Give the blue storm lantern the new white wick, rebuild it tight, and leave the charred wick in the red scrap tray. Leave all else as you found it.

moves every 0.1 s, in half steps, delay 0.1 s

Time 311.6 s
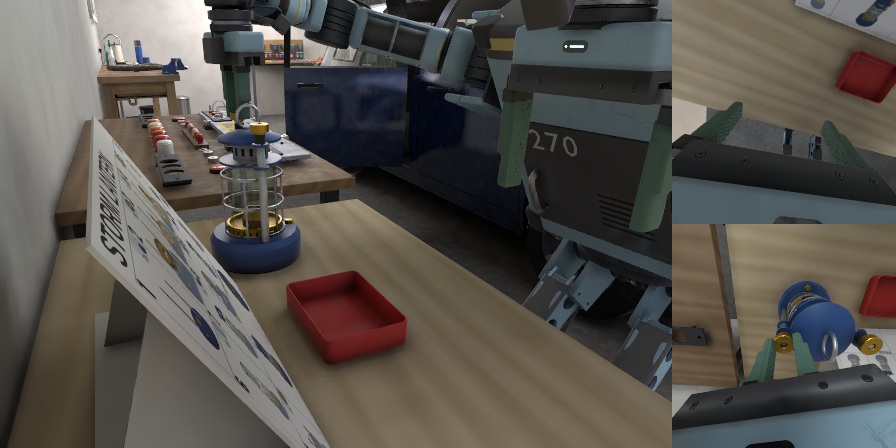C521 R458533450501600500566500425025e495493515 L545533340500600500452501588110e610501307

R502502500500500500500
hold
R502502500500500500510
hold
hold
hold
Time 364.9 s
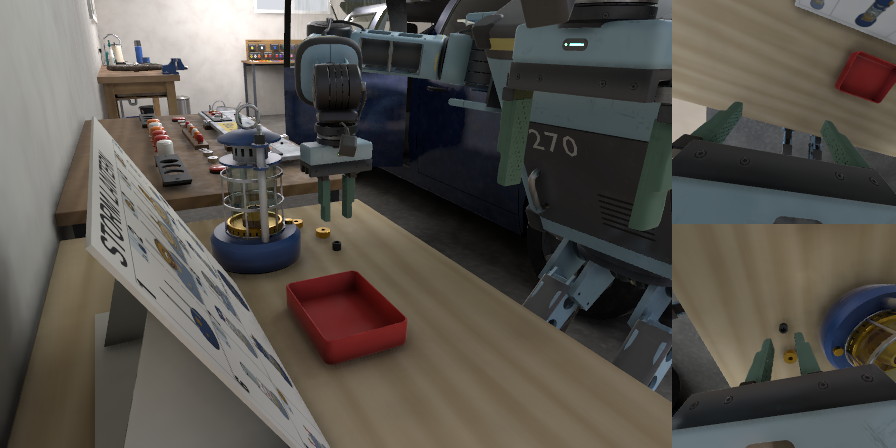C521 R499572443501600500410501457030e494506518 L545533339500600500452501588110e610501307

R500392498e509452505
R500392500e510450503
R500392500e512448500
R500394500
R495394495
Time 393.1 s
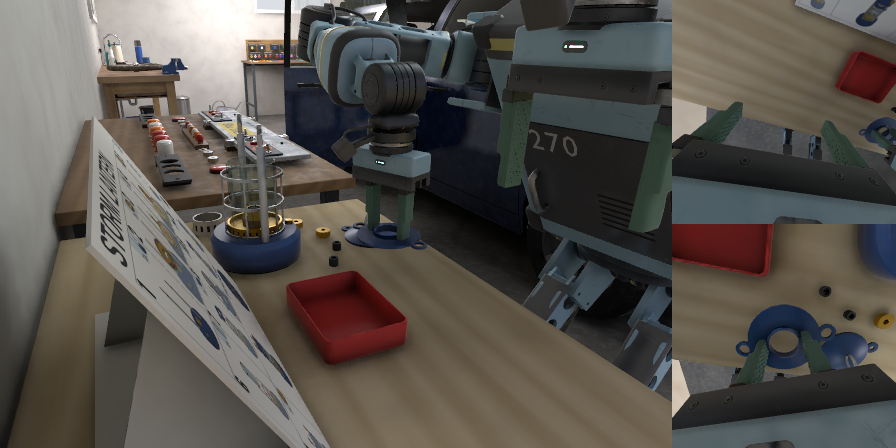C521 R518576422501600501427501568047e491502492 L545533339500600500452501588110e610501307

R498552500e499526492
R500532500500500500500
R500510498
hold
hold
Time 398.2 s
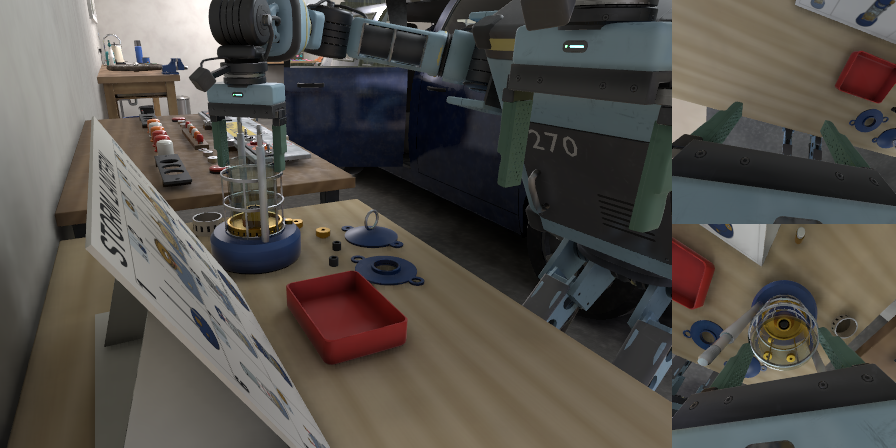C521 R464551437501600500406501534091e493498508 L545533339500600500452501588110e610501307

hold
R500500500500500500497
hold
R500500500500500500497
hold
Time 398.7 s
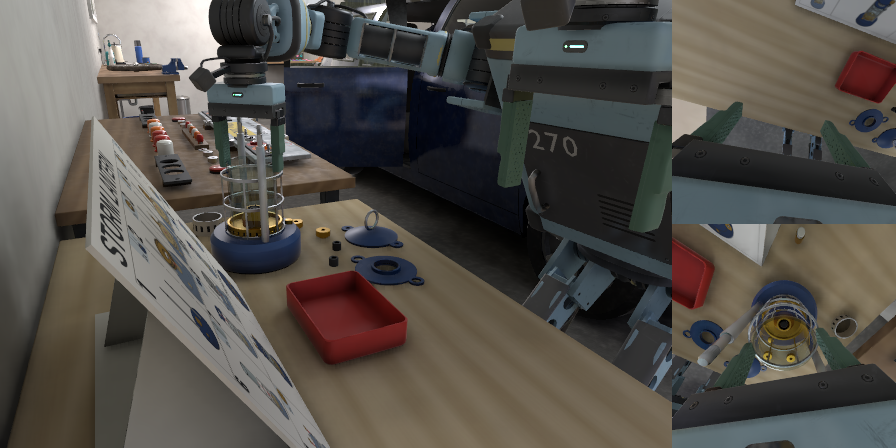C521 R464551437501600500406501534082e493498508 L545533339500600500452501588110e610501307

R500500500500500500497
hold
R500500500500500500497
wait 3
R500480500
R500458500
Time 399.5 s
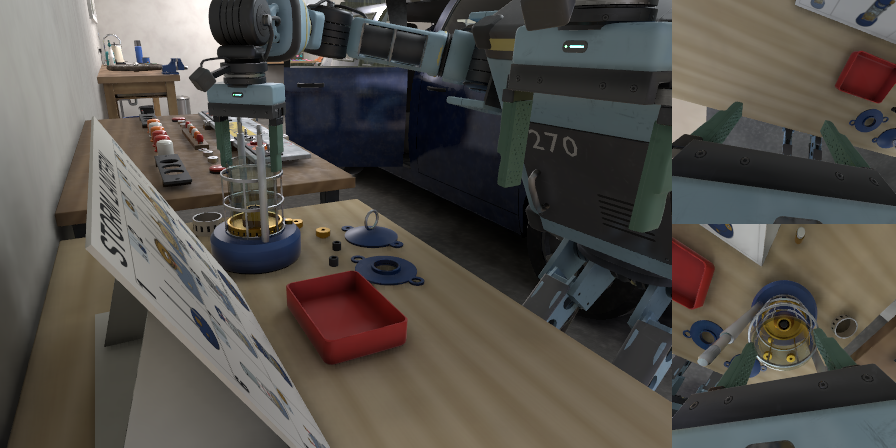C521 R464551437501600500406501534080e493498508 L545533339501600500452501588110e610501307

R500426500
R500402500
R502394498
R506402499
R521430509
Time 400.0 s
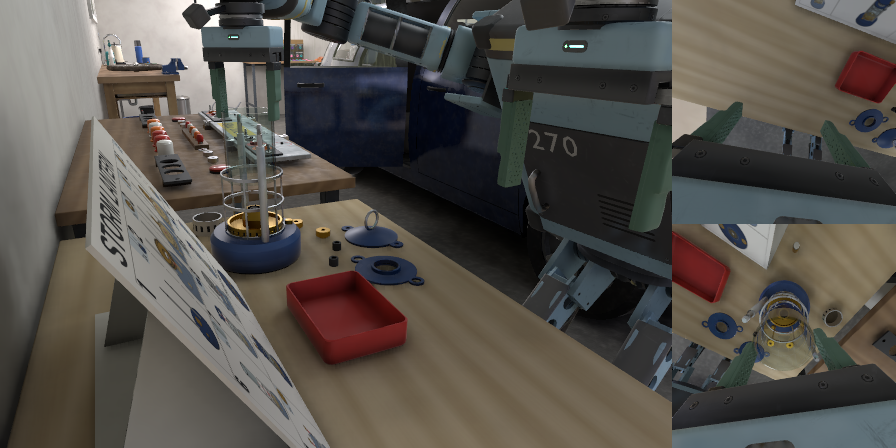C521 R464529437501600500406501534080e494491506 L545533339501600500452501588110e610501307

R541458520e512476529
R564482540e514486557
R579494558
R571500577500500498500
R555500593
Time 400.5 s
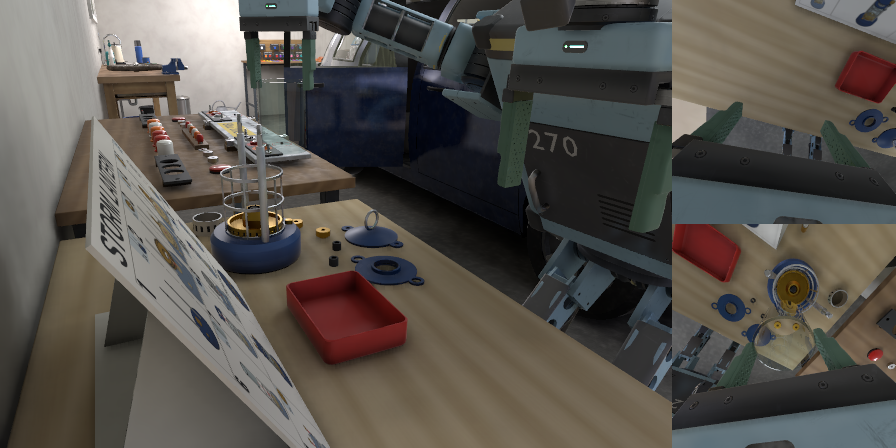C521 R479521447500600500406500534080e498486516 L545533339500600500452501588110e610501307

R543500603
R537500606
R535506606
R532518602
R529542591
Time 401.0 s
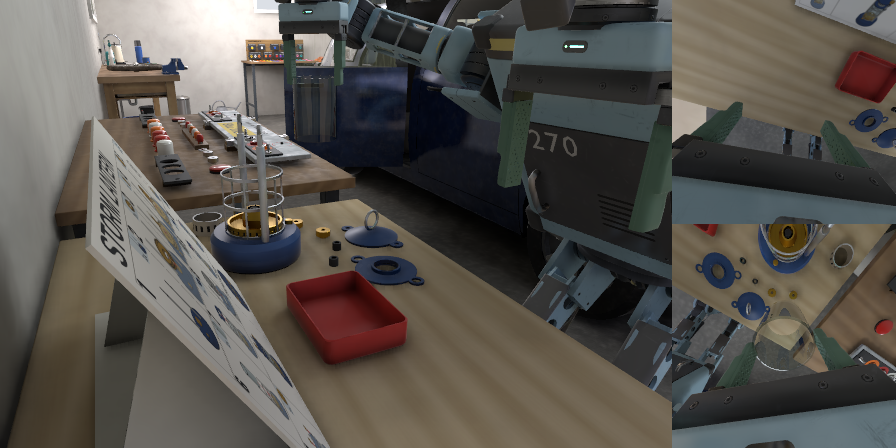C521 R490522474501600500406501534080e506493541 L545533340500600500452500588110e610501307

R522570574
R515592546
R507604521
R501608508
R500608502e516524516
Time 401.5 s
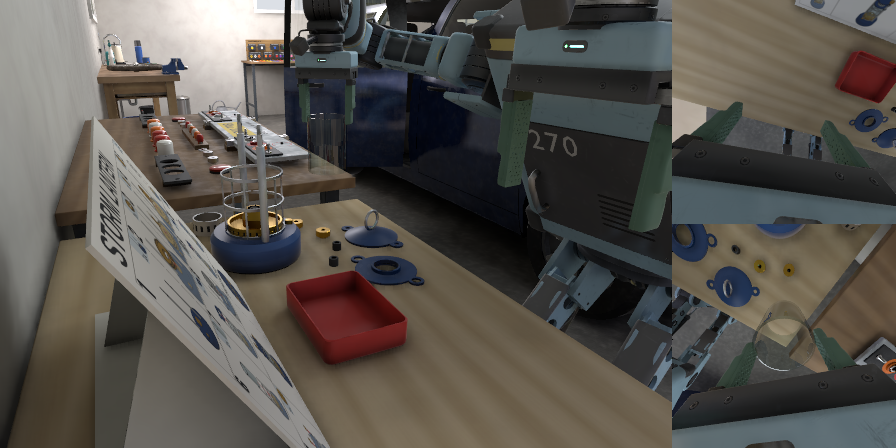C521 R494544488501600500406501534080e517506558 L545533340500600500452501588110e610501307

R500596500e510516511
R500578500
R500554502
R500532500
R500512500
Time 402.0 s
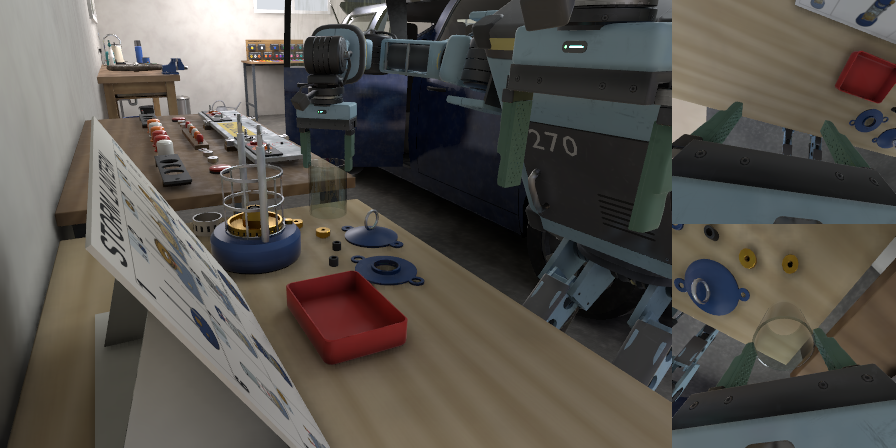C521 R494565488501600500406501534080e519511560 L545533340501600500452501588110e610501307

hold
hold
R500502500500500500514
R498500500
hold
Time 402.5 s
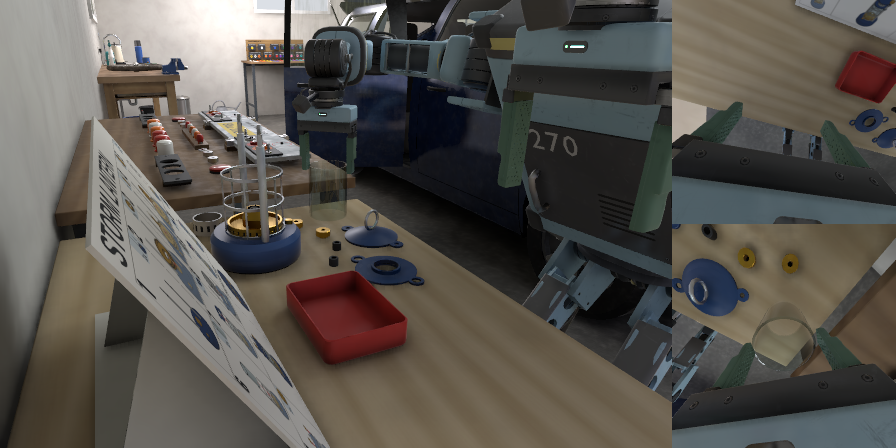C521 R494565488501600500406501534093e519511560 L545533339501600500452501588110e610501307

R500494498
R502476498
R500454500500500500497
R500426500
R497402496500500500497
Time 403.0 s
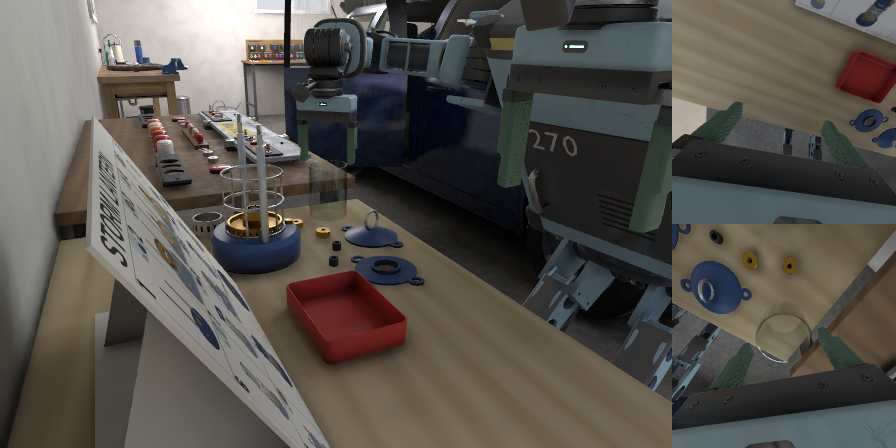C521 R494559488501600500406501534091e519510560 L545533339501600500452501588110e610501307

R494394487
R486396476500500500497e471456464
R476406459e461448449
R466418444500500500497e457446439
R458440427
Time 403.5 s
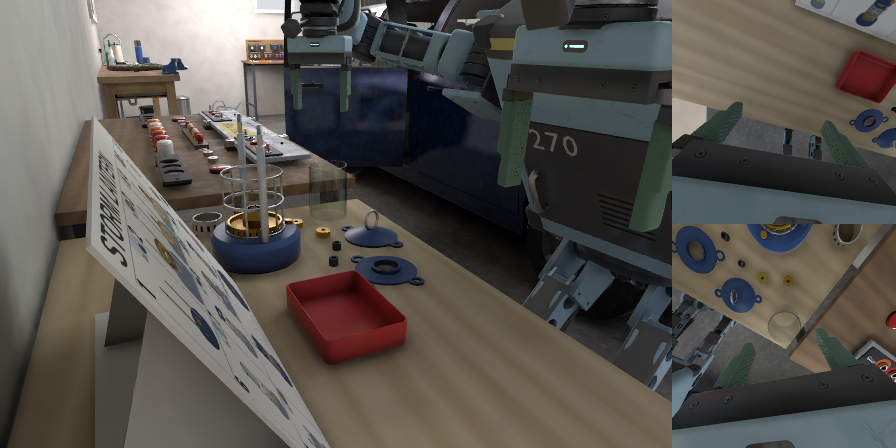C521 R490532481501600500406501534082e513501553 L545533340500600500452501588110e610501307

R450458416502500500497
R447478408
R445490407500500500497
R445498407
R445502407498500502497e473478405
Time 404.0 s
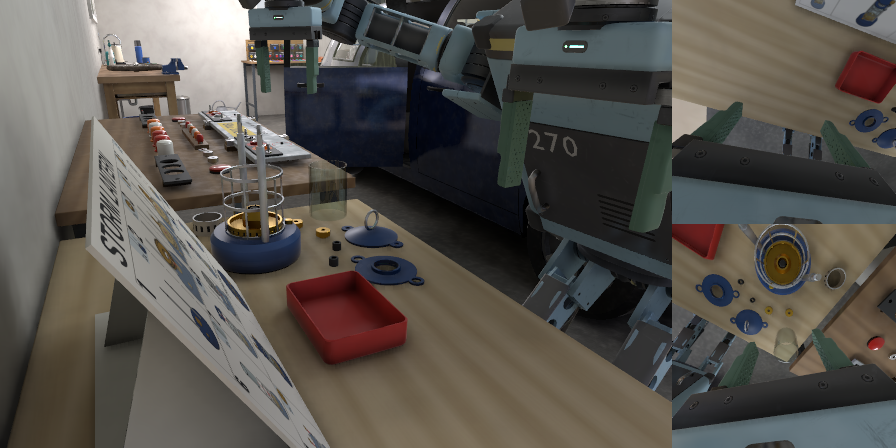C521 R476523458502600501406501534076e501491530 L545533339501600500452501588110e610501307

R445502409
R448502416500500502497
R463514440
R479524467498500502497
R490518489
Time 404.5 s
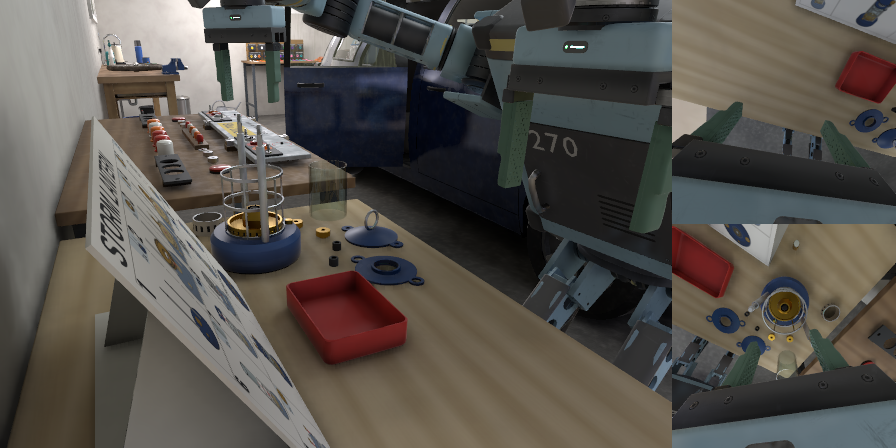C521 R465525438502600501406501534067e495487506 L545533339501600500452501588110e610501307

R496506499498500500497
R498500500500500500500
R500500500500500500497
hold
R500500500500500500497
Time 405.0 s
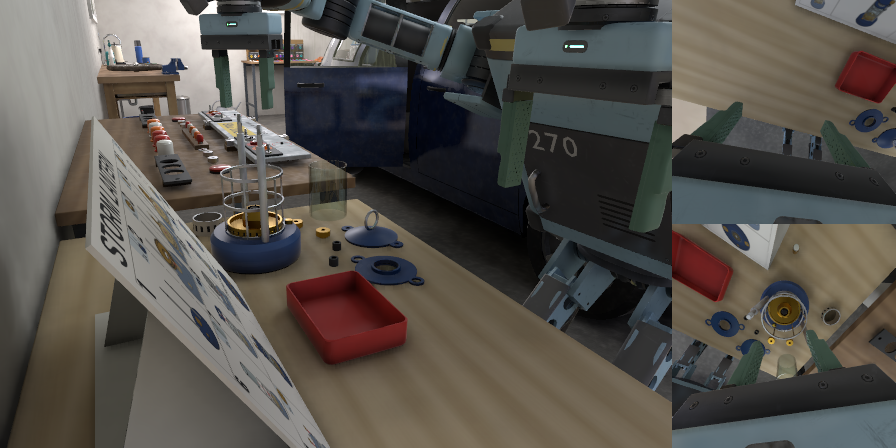C521 R464527437501600500406501534061e495488505 L545533339500600500452501588110e610501307

R500502500500500500491
R500516502
R500536502
R500564502
R498588502
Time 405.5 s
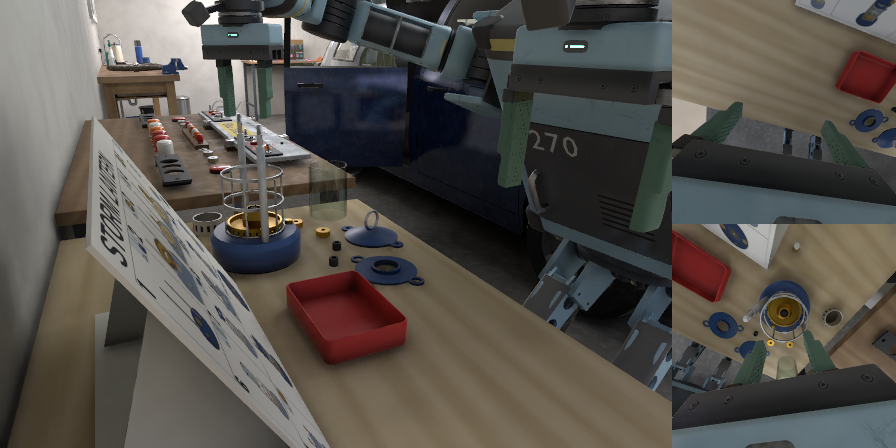C521 R464532437501600500406501534052e494490505 L545533339500600500452501588110e610501307

R498598502
R500600500e493538509
R500600500
R500598500
R500586500
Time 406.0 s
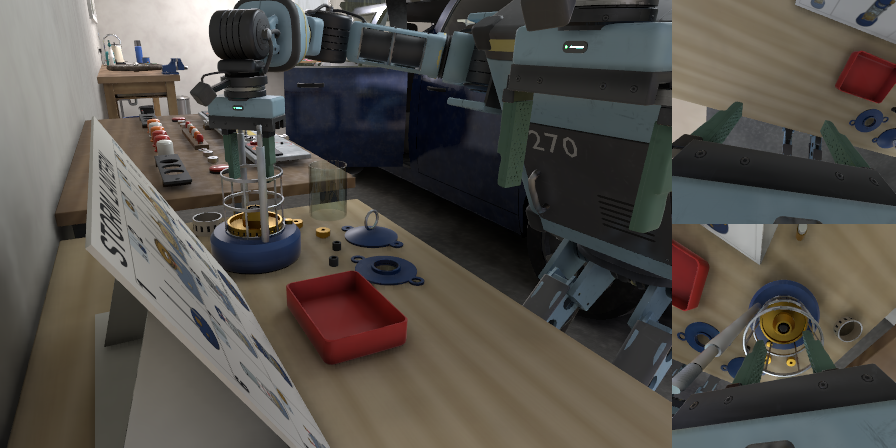C521 R464558437501600500406501534052e492501508 L545533339500600500452501588110e610502307

R500572500
R500550500
R500532500
R500514500
hold
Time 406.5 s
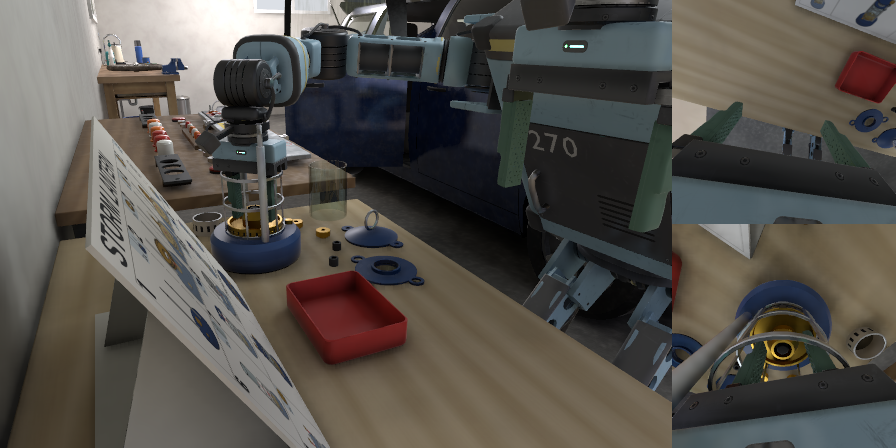C521 R464573437502600500406501534052e491509508 L545533339500600500452501588110e610502307

R500500500
R500500500500500500460
R500500500500500500460
R500500500500500500460
R500500500500500500490
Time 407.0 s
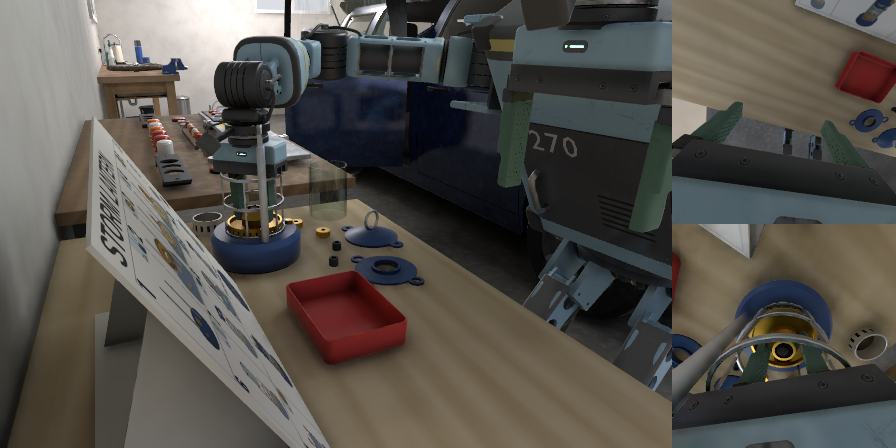C521 R464573437501600500406501534041e491509508 L545533339501600500452501588110e610502307

R500500500500500500490
R500500500500500500490
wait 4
R500482500
R500460500
R500430500
R502408500e504456501
R500394500e508446497
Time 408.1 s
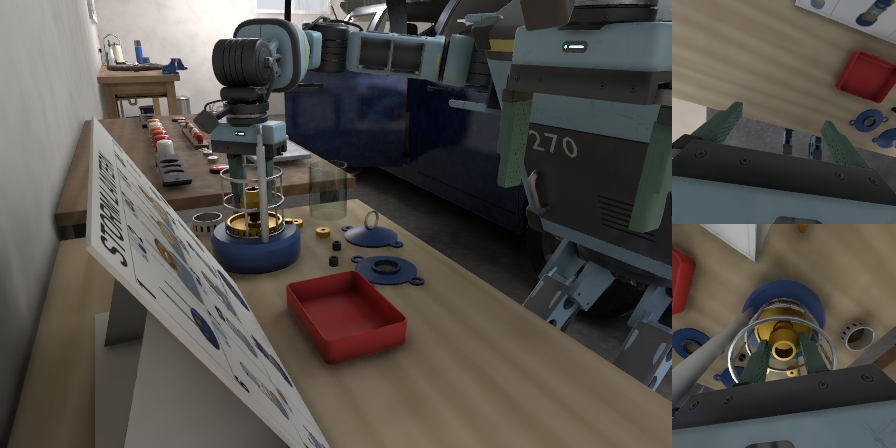C521 R464562437501600500406501534041e492506508 L545533340501600500452501588110e610502307

R500394500
R500398500
R500394500
R499398510
R498406527
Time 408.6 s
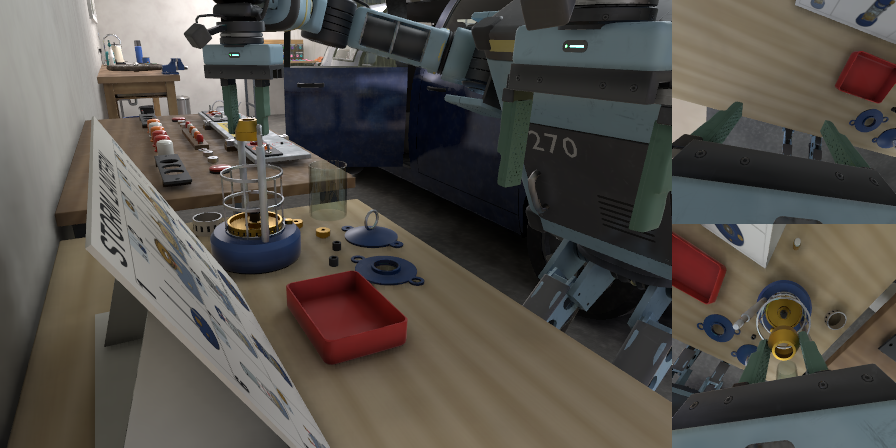C521 R464534438501600500406501534041e494493507 L545533339500600500452501588110e610502307

R496434557
R492466586
R488488603e517502578
R489498607
R490506604
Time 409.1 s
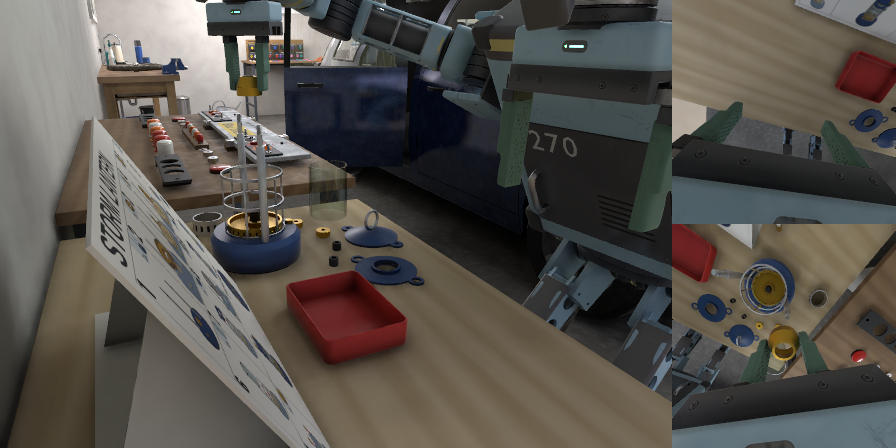C521 R462522457501600500406501534041e497489519 L545533340500600500452501588110e610502307

R491518598
R492546574
R494578547
R497598523
R499604506e505534522
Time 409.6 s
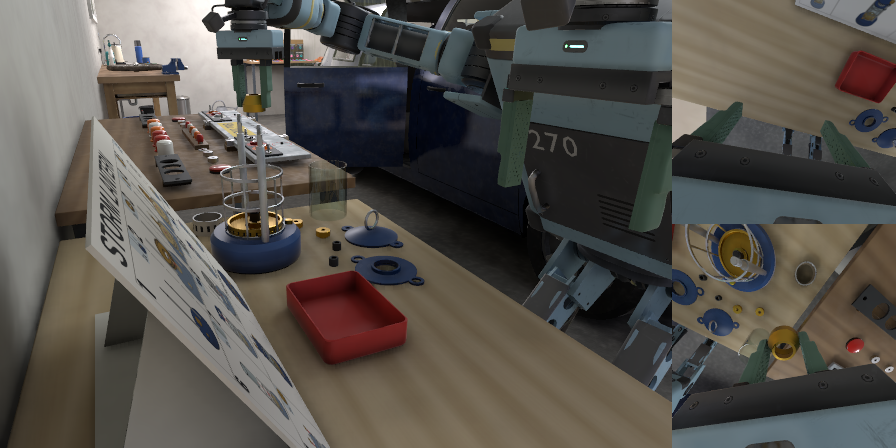C521 R460534477501600500406501534041e502496536 L545533340500600500452501588110e610501307

R500606500e504528516
R500604500
R500604500
R500604500
R500606500
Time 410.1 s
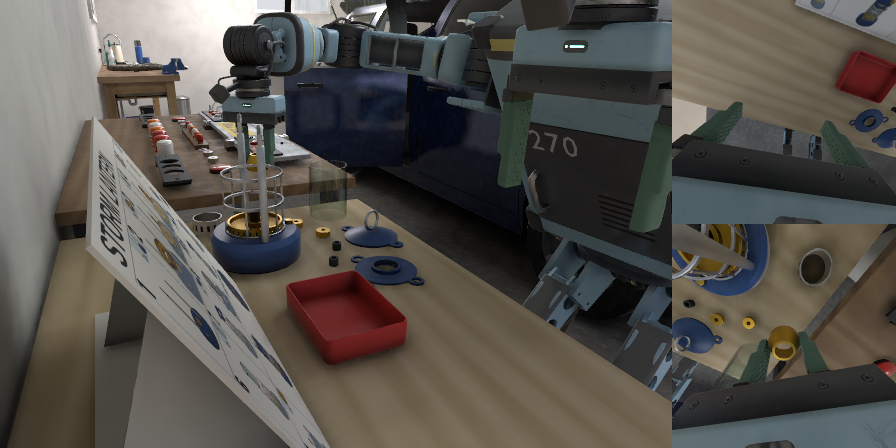C521 R460562477501600500406501534041e503505540 L545533339500600500452501588110e610501307

R500602500
R500588500e495520493
R500570500
R500546500500500502500
R500530500
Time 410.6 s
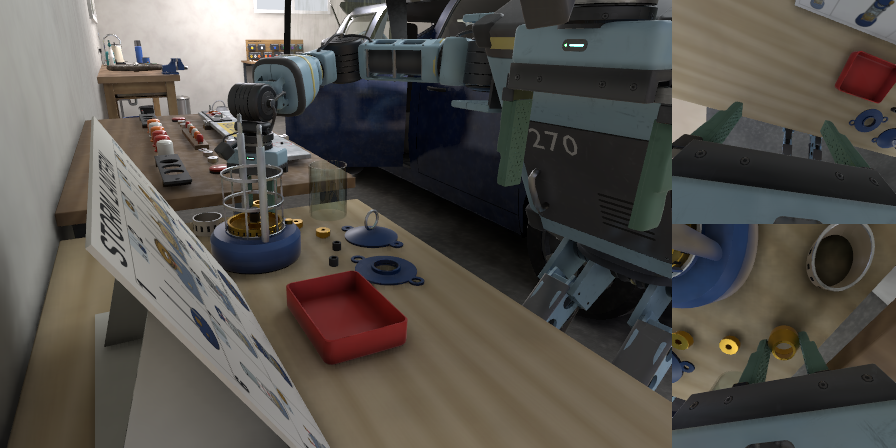C521 R460586477501600500406501534041e502513539 L545533340500600500452501588110e610501307

R500512500
R500506500
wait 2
R500504500500500500511
R500502500
R500500500
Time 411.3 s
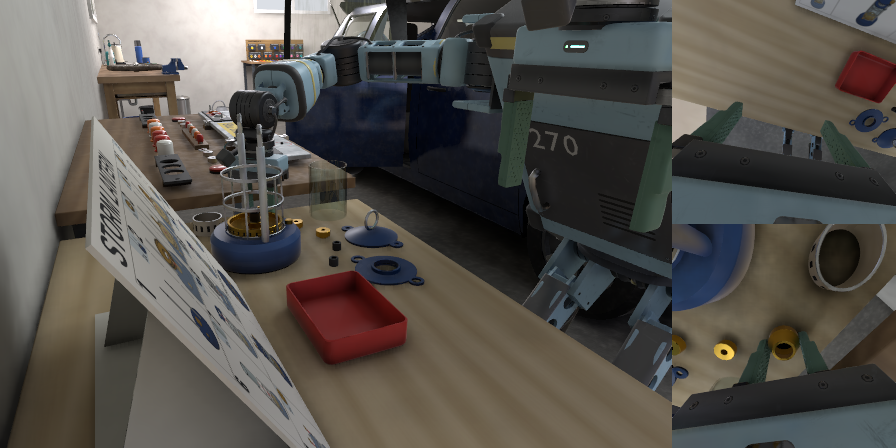C521 R460588477501600500406501534043e501514538 L545533340500600500452501588110e610501307

R500492498
R500466500
R500438500500500500479
R500416500
R500404500
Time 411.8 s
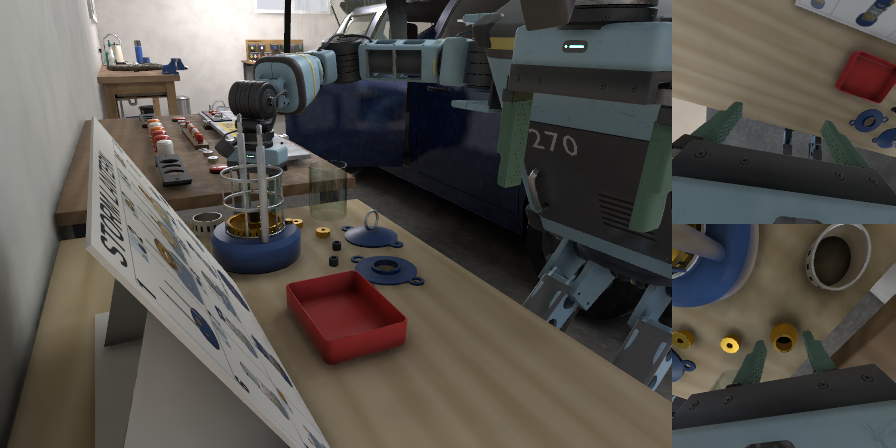C521 R460581477501600500406501534051e502512539 L545533339501600500452501588110e610501307

R500398500
R500398500e502464500 Le500500502
R500400500e501460494
R500398498
R501398496
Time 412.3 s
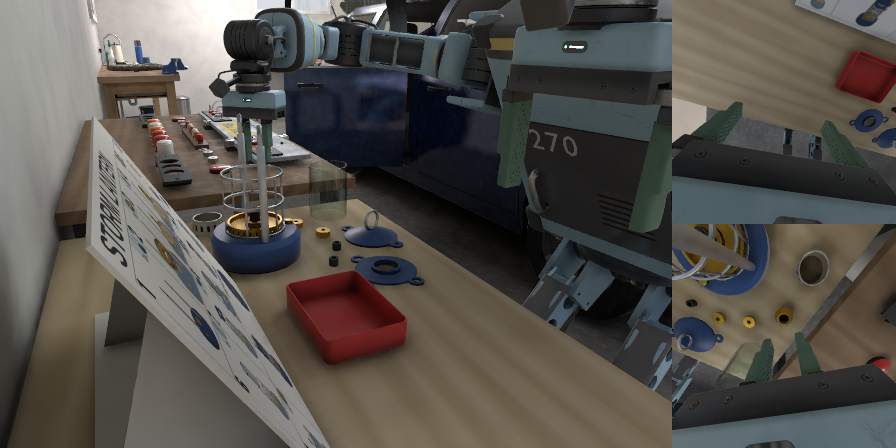C521 R460555477501600500406500534031e503504540 L545533340501600500452501588110e610501307

R501400490
R504408471
R505418449
R506438426
R508462410e480466428
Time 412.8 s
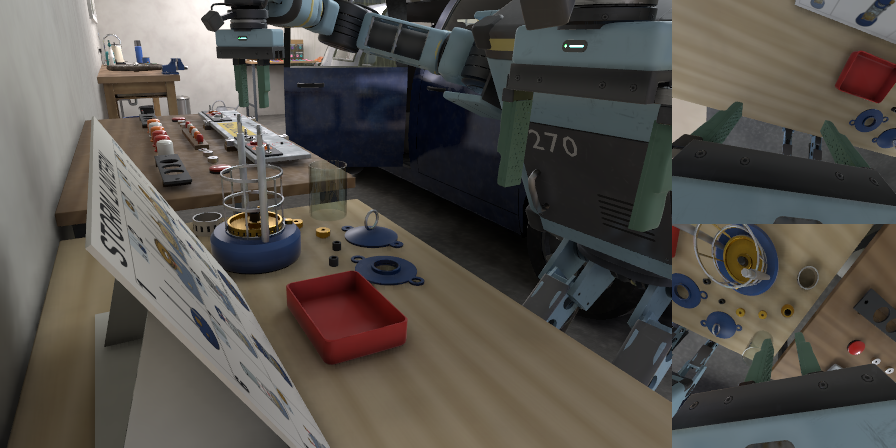C521 R461529471501600500406500534031e501494533 L545533340500600500452501588110e610501307

R509482402e481472424
R510494400e483480422
R511502404
R508504412
R506512439
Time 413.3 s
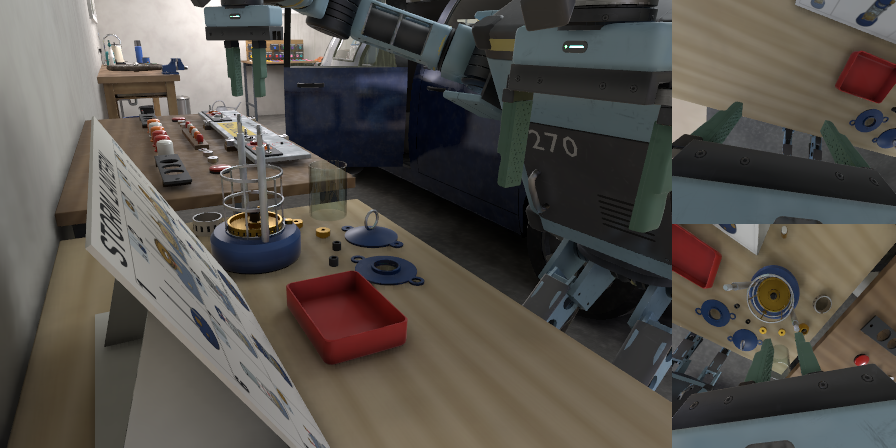C521 R463524446501600501406501534031e496488512 L545533339501600500452501588110e610501307

R503520467
R501516490
R500506498
hold
hold
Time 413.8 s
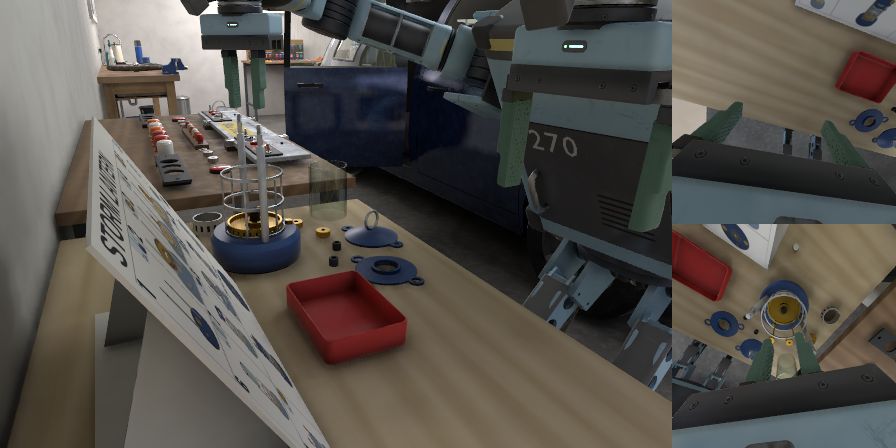C521 R464527437501600501406501534031e495489505 L545533340500600500452501588110e610501307

R500516500
R500536500
R498564500
R498584500
R500596502e491538511
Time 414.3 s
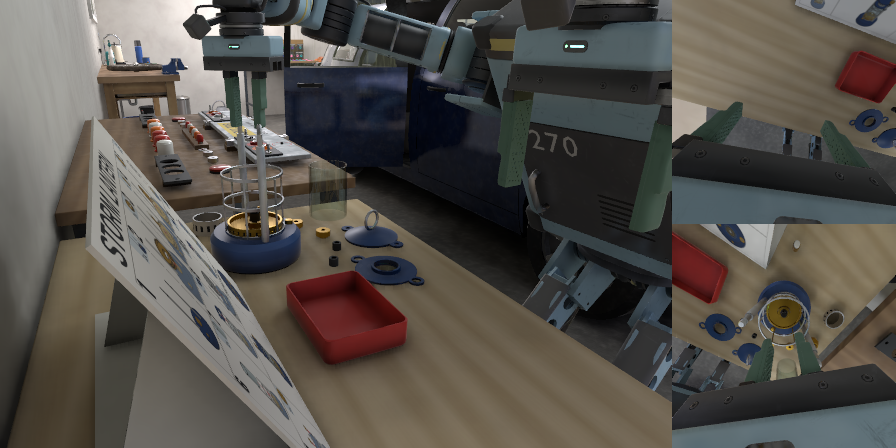C521 R464537437501600501406501534031e494492506 L545533339500600500452501588110e610501307

R500598502e493536511
R500598500e493540505
R500596500e497542505
R500582500e497534505
R500568500
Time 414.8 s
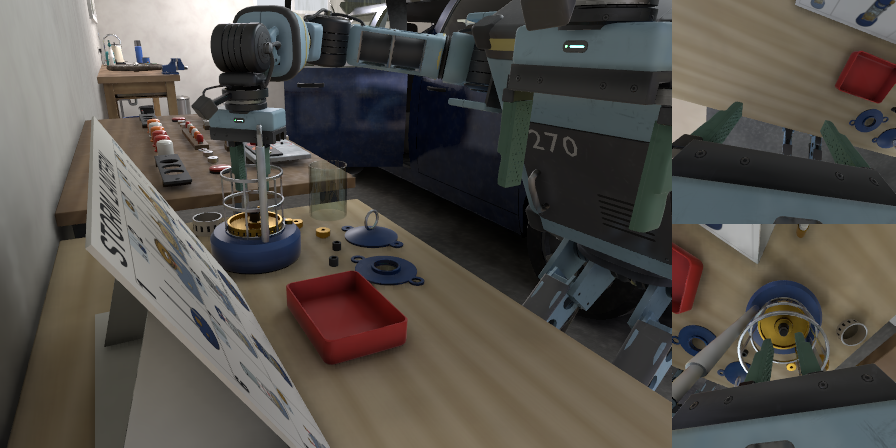C521 R464562437501600501406501534031e492503508 L545533339500600500452501588110e610501307

R500548500
R500532500
R500514500
hold
R500500500
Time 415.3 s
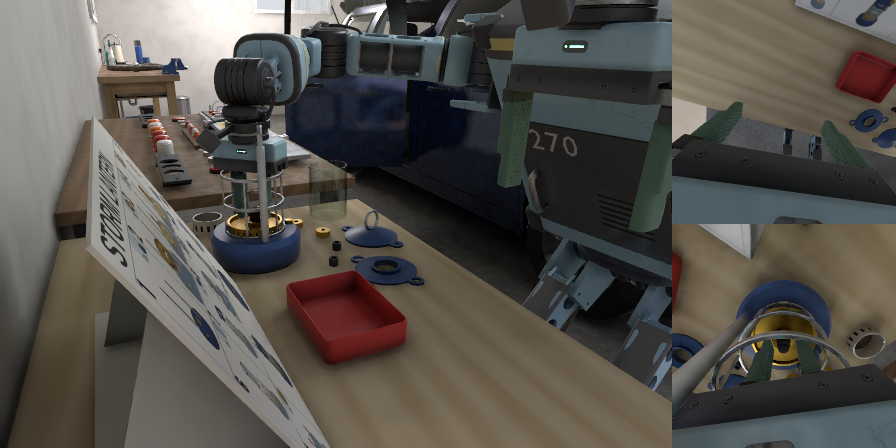C521 R464572437501600501406501534031e491508508 L545533340500600500452501588110e610501307

R500500500500500500469
hold
hold
hold
hold
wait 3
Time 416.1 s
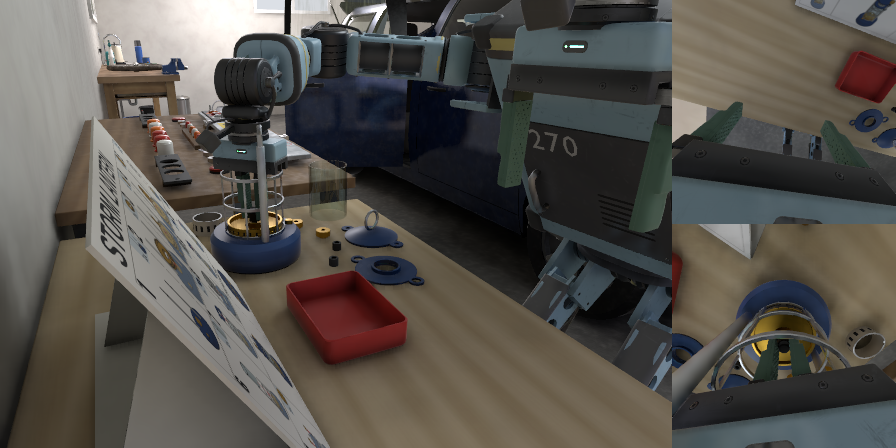C521 R464572437501600501406501534016e491508508 L545533339501600500452501588110e610501307

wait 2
R500480500
R500456500
R500424500
R500402500
R500388500
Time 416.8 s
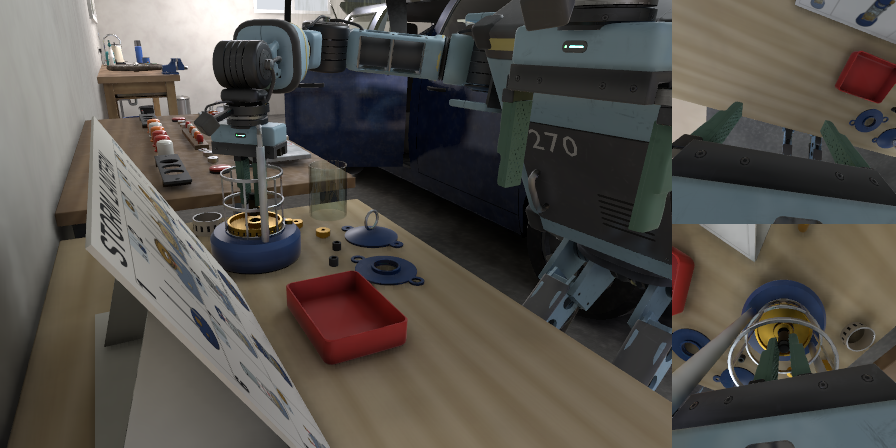C521 R464563437501600500406501534016e492504508 L545533339501600500452501588110e610501307

R502388498e509448493
R503390494e510448486
R509394489e511448478
R518402473
R528410458
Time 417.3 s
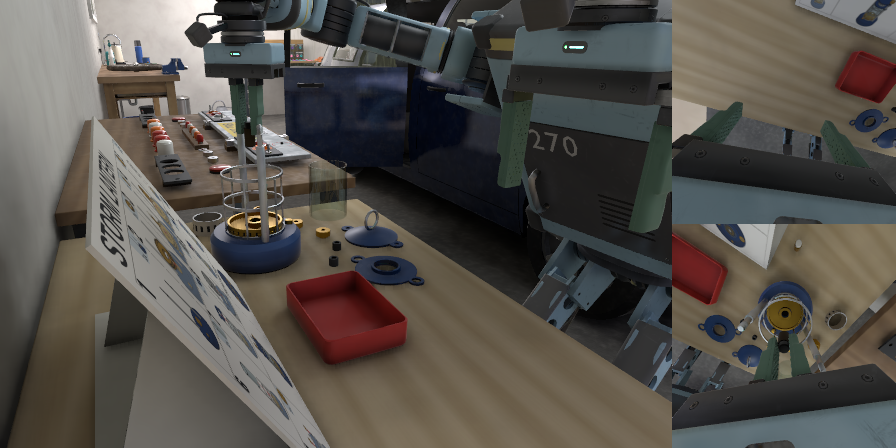C521 R465534436501600501406501534016e494491505 L545533340501600500452501588110e610501307

R542428440
R550448426
R557470417
R559486413
R560498411
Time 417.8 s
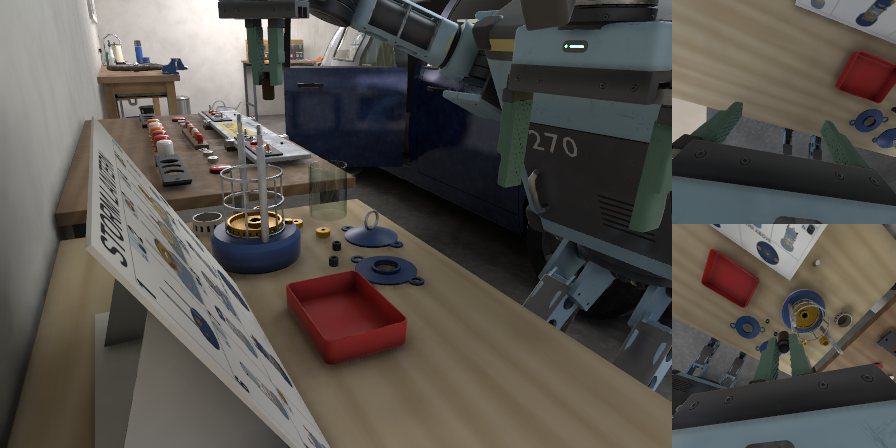C521 R476517420501600501406500534016e497482490 L545533339501600500452501588110e610501307

R561508413e519490431
R559522415
R555536418498500500500
R548558427
R540574440
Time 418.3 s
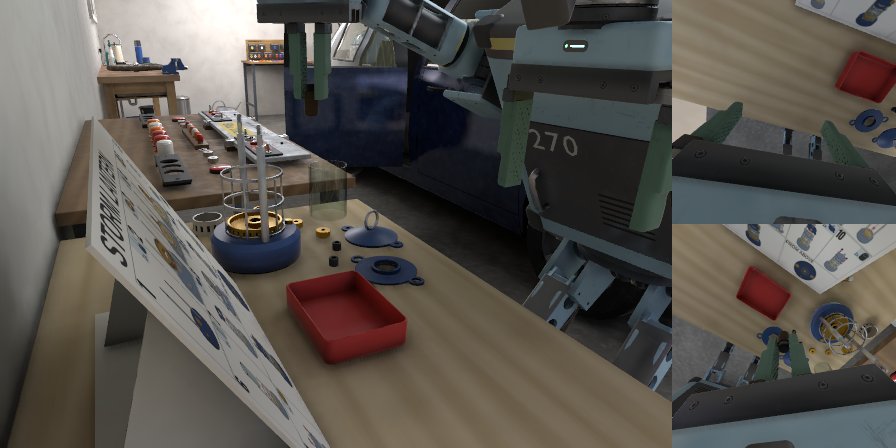C521 R492520397501600501406500534016e502481470 L545533339501600500452501588110e610501307

R530590457
R520598471
R510602484
R505606493
R500606500e488546502
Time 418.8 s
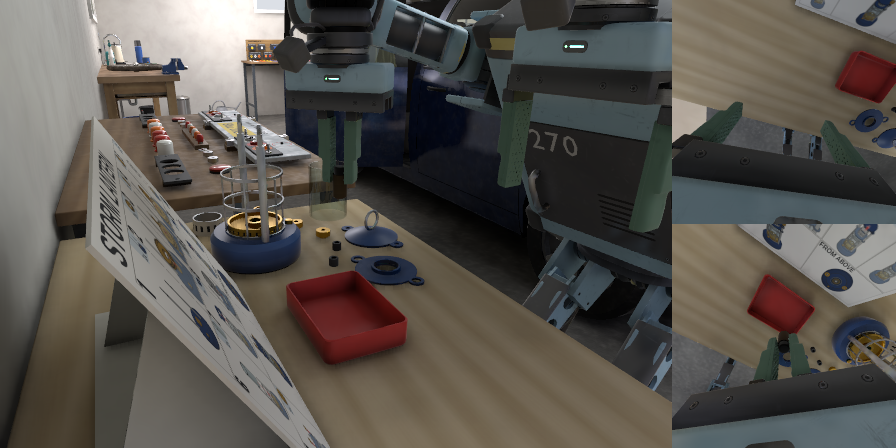C521 R499544386501600501406501534016e501492462 L545533339500600500452501588110e610501307

R500600500e490542499
R500578500
R500554500
R500528500
hold
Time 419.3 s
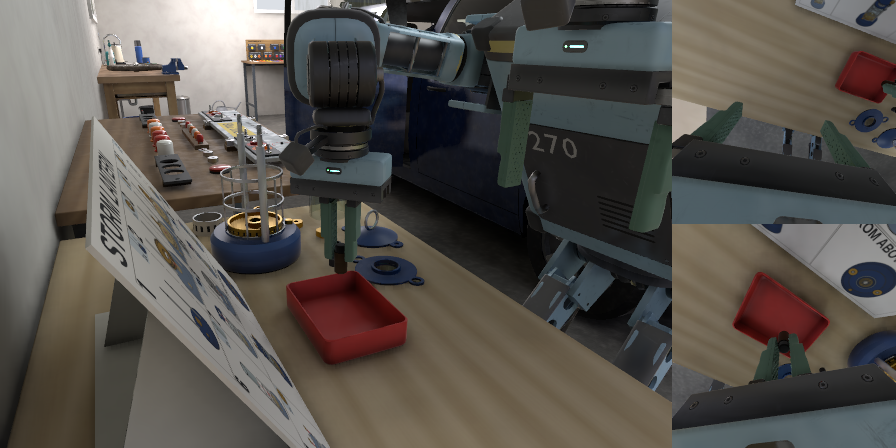C521 R500567386501600500406501534016e499503461 L545533339501600500452501588110e610502307

hold
hold
R498520500
R498542500
R500560502
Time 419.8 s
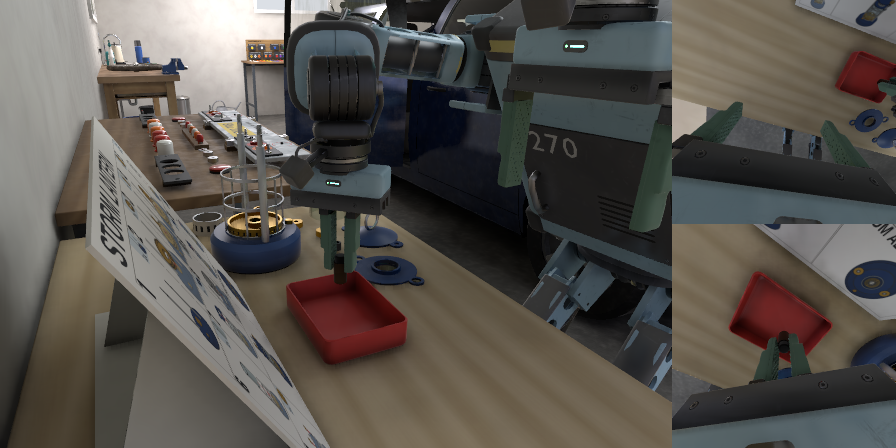C521 R500571386501600500406501534016e499504461 L545533340500600500452501588110e610502307

R498564500
R500552500
R500532500
R500514500
hold
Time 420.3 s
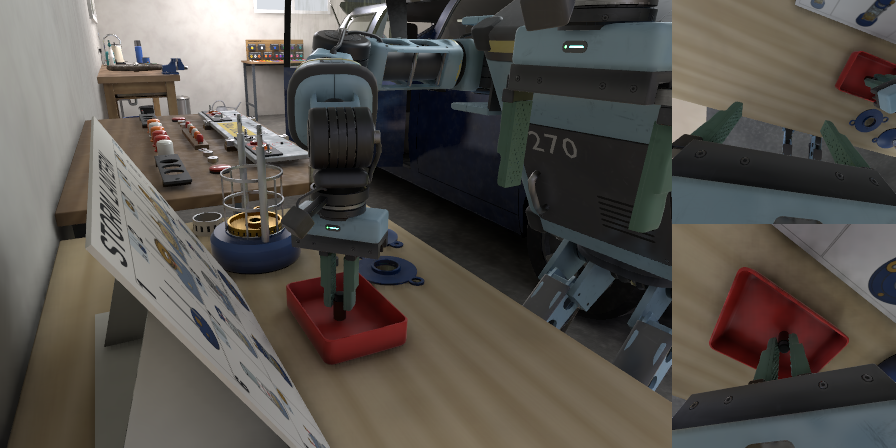C521 R499583386501600500406501534016e499512460 L545533339501600500452501588110e610502307

hold
hold
R500500500500500500516
hold
hold
R500498502
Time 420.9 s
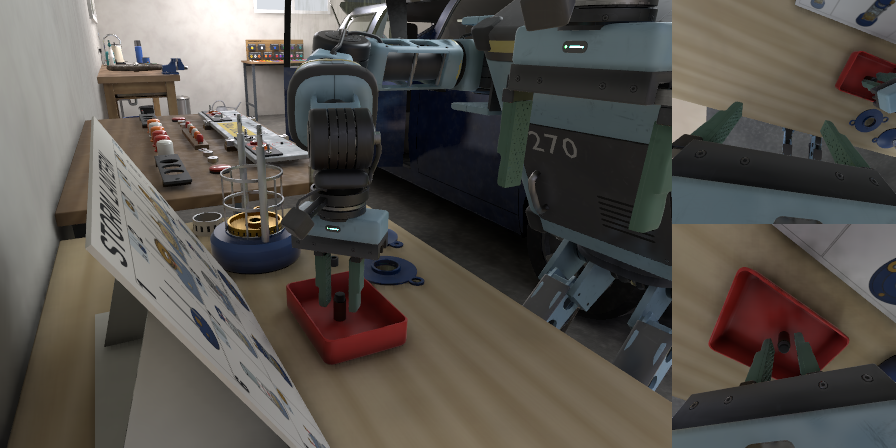C521 R499584386501600500406501534032e499512460 L545533339501600500452501588110e610502307

R500496502
R500490500
R500468500
R500442500
R500416498
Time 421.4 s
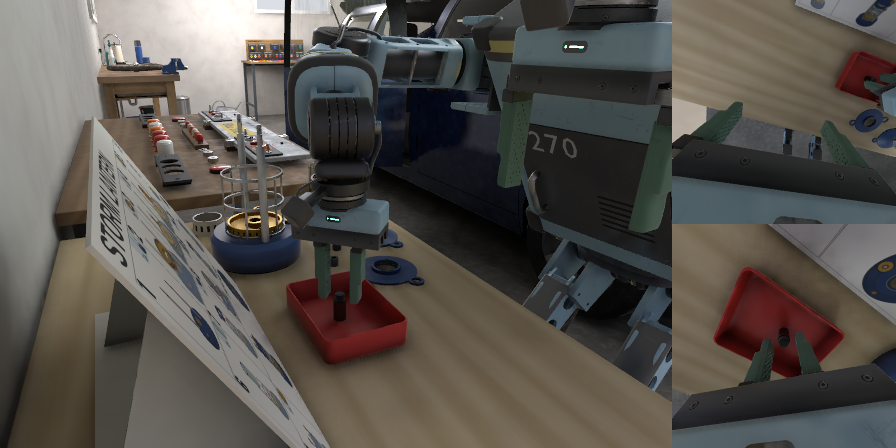C521 R499579386501600500406501534032e499510461 L545533339501600500452501588110e610502307

R500402500
R500394500
R500400500e510444501
R502422500
R502448500
